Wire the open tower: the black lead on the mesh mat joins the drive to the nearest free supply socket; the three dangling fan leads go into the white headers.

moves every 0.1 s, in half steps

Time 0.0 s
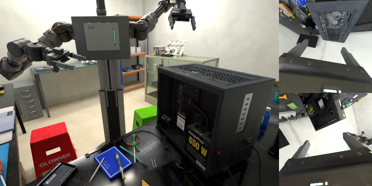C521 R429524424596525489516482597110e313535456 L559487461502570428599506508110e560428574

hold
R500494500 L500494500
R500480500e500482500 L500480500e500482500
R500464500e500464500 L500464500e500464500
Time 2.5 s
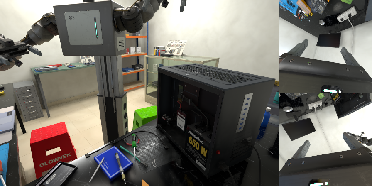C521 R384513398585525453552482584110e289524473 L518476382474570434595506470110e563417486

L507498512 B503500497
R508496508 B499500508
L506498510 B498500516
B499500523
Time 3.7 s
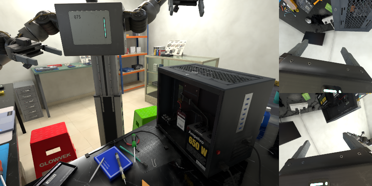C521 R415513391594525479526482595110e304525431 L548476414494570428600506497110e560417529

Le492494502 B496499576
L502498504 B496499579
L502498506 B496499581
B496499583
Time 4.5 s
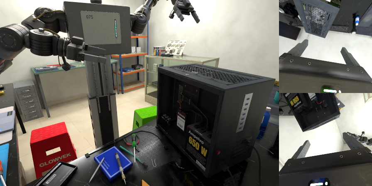C521 R470513399593525528476482595110e351525382 L574476485530570435588506547110e528416588

B496499580
B496499579
B497499574
B497499570
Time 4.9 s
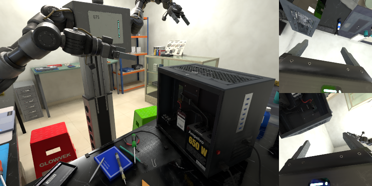C521 R492513413584525549454482587110e380525368 L573476521544570444575506566110e505416610

B497499567
B497499561
B498499555
L500500498 B498499548
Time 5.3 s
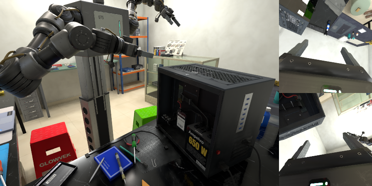C521 R507513426573525564439482577110e406525361 L566476548554570453561506579110e483416623

R498500498 B499499542
B499499536
Le504504504 B499499529
B499499521
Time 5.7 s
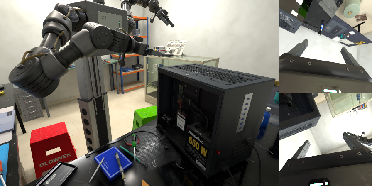C521 R514513435566525571431482570110e421525360 L561476562559570459552506585110e469416628

B500499513
R498500500 L500500498e506506504
hold
hold
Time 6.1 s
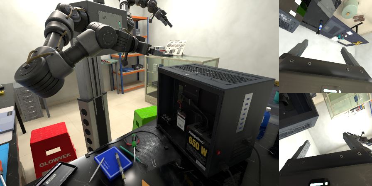C521 R516513438564525573429482568110e424525360 L559476565560570460550506586110e467417630

R500500498
hold
hold
hold
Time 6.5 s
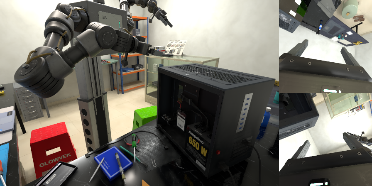C521 R516513437564525573429482568110e424525360 L559476565560570461550506586110e467417630

hold
hold
R496510490502504506460 L505512488494500506460e525520517 B500500500
R493522476501510512460 L509528474483500511460e553542532
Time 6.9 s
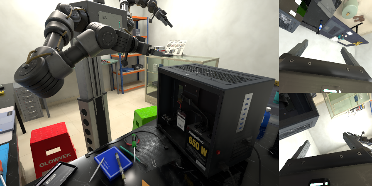C521 R515514436564525572430481569110e423524360 L559477564559570460550508586107e469419631

R490538460503518522460 L520550457471502519460e582556538
R488550447505526528460 L526566443465502525460e601564534
R485560437507530532460 L527572431463502528460e611570527
R483560435507530534466 L521570423463504530460e609574517
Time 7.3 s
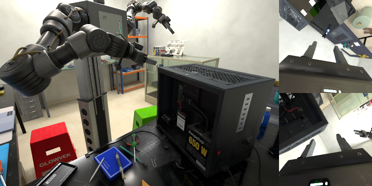C521 R513523426570536562447467578068e413522358 L564489553547567443547536581050e489432638

R479560433507530534500 L512564414467506529470e610576507
R479560435507530534500 L502558408473510527500
R477560435507530534500 L496552406479512527500
R475556437507530532500 L492546408483514525500
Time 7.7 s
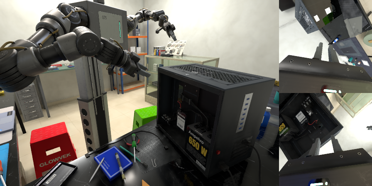C521 R508536413571551549475453585036e404517356 L565501535529562427542560568020e512449638

R478546449505524524500 L489536423489512520500e595638480
R482534463503518518500 L488524445493508514500e579672471
R483526471503516516500 L488518455494506510500e566662459
R481524471503516514500 L488516453496508510500e560628449
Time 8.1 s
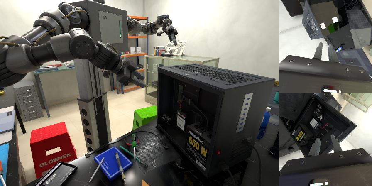C521 R504544404569560540496448585036e399513355 L563508521517559421539570560020e529481632

R478534463503522518500 L481522441497510514500
R468544447505528524500 L472526417497516518500
R461550438507534528500 L462530402497518518500
R457552436507536528500 L456528402499520516500
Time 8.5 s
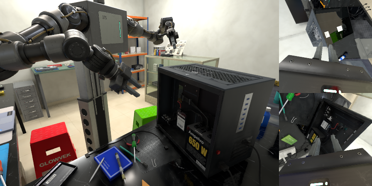C521 R498552394566569530520446582036e394510354 L558513506502558419536575555020e544500616

R452550442507536526500 L450526408501520516500
R450548444505538526500 L446522412503520514500e554528400
R448546446505538524500 L440522413503522512500e548514404
R448546448505538524500 L438520415506522510500e544500408
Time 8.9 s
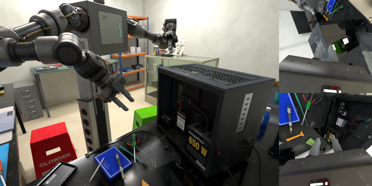C521 R488562382558580517550449570036e389505354 L547518487484559421536578551020e555507595

R448546452507538524500 L433522419508522510500e540496404
R448546456507540522500 L429520423510522506500e538488404
R444548458505540522500 L425522429512522505500e532490397
R444544462505540520500 L423520435512522503500e527480395
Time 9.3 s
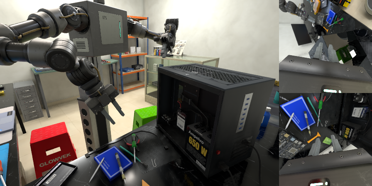C521 R477572372547588505575456549036e385502354 L533523470468563429540577550020e563505574

R445544468505540518500 L417524440514524501500e523476395
R445544474505542518500 L414524444516524499500e517474389
R445546478505542518500 L412526450516524495500e511466384
R445548482505542518500 L410526454518526493500e503460378
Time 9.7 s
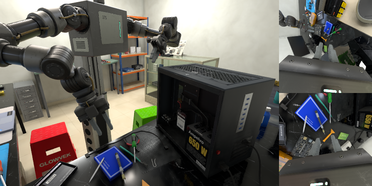C521 R466582366536593497591466522036e383501354 L515528458458570443549571550020e567500550

R446548488505542516500 L412530460521526489500e495448374
R446550496505542516500 L409534466521526485500e486444371
R448552504505542516500 L409542476521526479500e472438365
R450554510505542514500 L411546484523526475500e458442364
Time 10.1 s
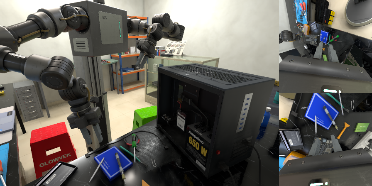C521 R455592365523597492597477492036e382504356 L496535451457582462566557549020e564489523

R451556518505542514500 L419556486521526473500e444442365
R453556524505544512500 L427566485521524473500e433452375
R453558532505544512500 L445578482517520477500e431470393
R454558538503542512500 L465588476513514483500e439506421
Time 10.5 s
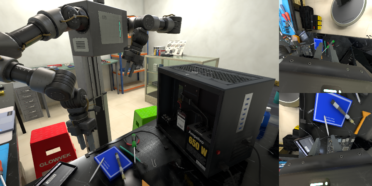C521 R445604369511599491591486461036e382511359 L481549448468593482582537543020e551479497

R458558548503542512500 L487594469506508490500e454538450
R462560556503542512500 L503596466502504496500e469570477
R463558558503540512500 L514594465500502498500e478572491
R463556558503540512500 L516596465e478568495
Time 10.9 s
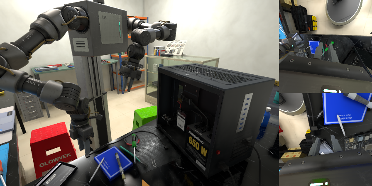C521 R436617380500600492576495435036e383522364 L480569441472595487586531541020e543490490

R470544549504532508500 L513578471
R474534535504522506500 L509556476
R487518519502512504500 L505530486
hold
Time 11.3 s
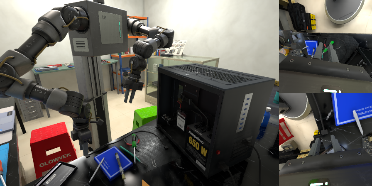C521 R431624388494600495564500423036e383528368 L482582435472595487586531541020e539498489

R500500502
R500500500500500500500
hold
hold
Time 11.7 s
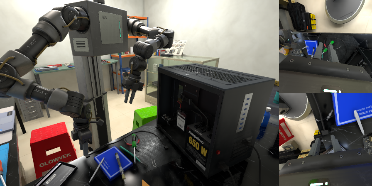C521 R431624388493600495563500423036e383529369 L482582435472595487586531541020e539498489

hold
hold
R502512500500498500500
R504526500498498500500
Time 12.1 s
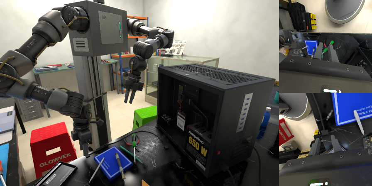C521 R431625388493600495564500423036e383529369 L482582435472595487586531541020e539498489

R502532500498498500500
R500526500
R498518498
R500512500
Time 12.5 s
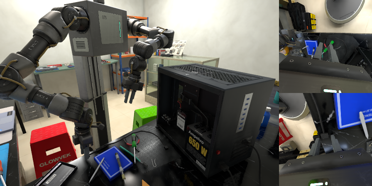C521 R431631388493600494564500423036e383532371 L482582435472595487586531541020e539498489

hold
hold
hold
R500500500500500500464
hold
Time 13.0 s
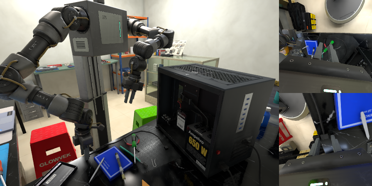C521 R431631388493600494564500423036e383532371 L482582435472595487586531541020e539498489

hold
hold
hold
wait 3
R504480502504500494500
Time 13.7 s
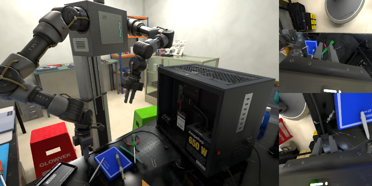C521 R431631388493600494564500423023e383532371 L482582435472595487586531541020e539498489

R512454507509502488500
R525424517515506477500
R543404532524508465500
R570408551530510453500
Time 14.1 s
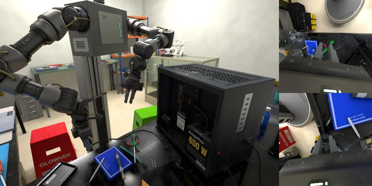C521 R436618391509600504561498421023e377521366 L482582435472595487586531541020e539498489

R593422568534510445500
R605436579536510444500
R609440581536510444500
R611442581537512442500
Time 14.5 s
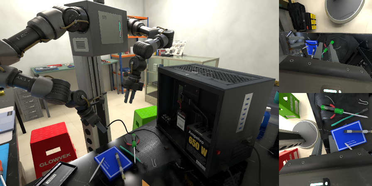C521 R456603406545586525554496416023e371518367 L482582435472595487586531541020e539498489

R609440581537512442500
R607438579536512444500
R599440572534512445500
R578452557526510457500
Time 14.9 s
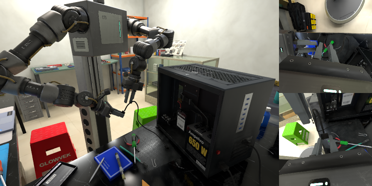C521 R478591422576553538546498411023e369531379 L482582435472595487586531541020e539498489

R552468538517506471500
R527484521511504484500
hold
R502500500500500498500
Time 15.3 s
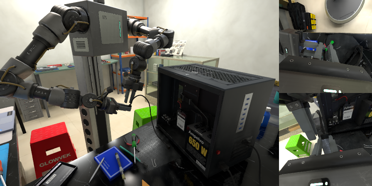C521 R485587428583539539543500410023e369538386 L482582435472595487586531541020e539498489

hold
hold
hold
hold
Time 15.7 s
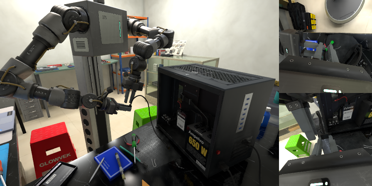C521 R485587427583539540543499410023e370538385 L482582435472595487586531541020e539498489

hold
hold
L504500494
L509500488
L513500477
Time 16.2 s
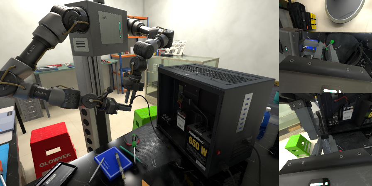C521 R485587427583539540543499410023e370538385 L483582434472595487586531541020e539498489

L517500469
L515502471
L511506478
L505508488
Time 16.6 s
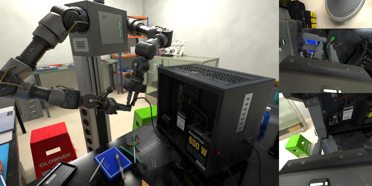C521 R485587427583539539543500410023e370538385 L486583428472595487586531541020e537497486

L500508496
hold
hold
hold
L500500500500500500480
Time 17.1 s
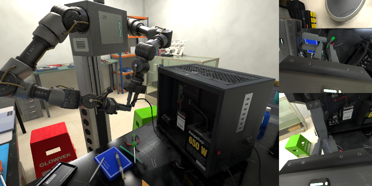C521 R485587427583539539543499410023e370538385 L486583428472595487586531541020e536498486

hold
hold
L500500500
hold
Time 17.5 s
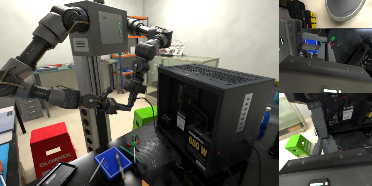C521 R485587427583539539543499410023e370538385 L486583428472595487586531541007e536498486

hold
hold
hold
R498500502500500500525
hold
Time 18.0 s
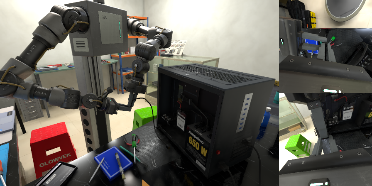C521 R485587427583539539543500410023e370538385 L486583428472595487586531541007e536498486

hold
hold
hold
hold
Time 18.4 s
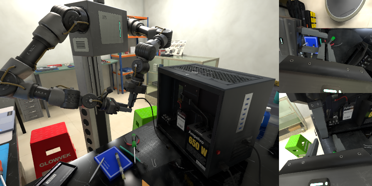C521 R485587427583539539543500410048e369538386 L486584428472595487586531541007e536498486

L500500500502492502500
R502498500 L500500500512458507500
R502496500500500502500 L500500500524422511500
R504496502498500504500 L500498500529402513500
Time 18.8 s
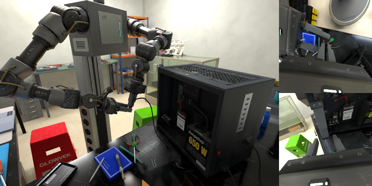C521 R485586427583539540543500410048e370538385 L486583428472595486569530566007e536501487

R504494502498500504500 L500500500531396515500
R504492502498500504500 L500500500531396515500
R502492500498500504500 L498500500531396515500
R504494502498500504500 L498500500529398513500e498510502
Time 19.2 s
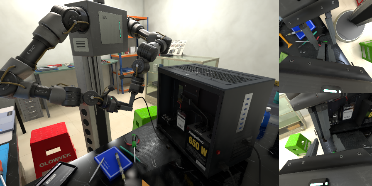C521 R486585428582542539543500410048e371537384 L486583428471595486502515599007e535508489

R504494502498500506500 L500500500529396513500
R504492502498500506500 L502498500529398515500e502498500
R504492500498500504500 L500500500531396515500e500498500
R504494502498500504500 L500500500531398515500e500496498
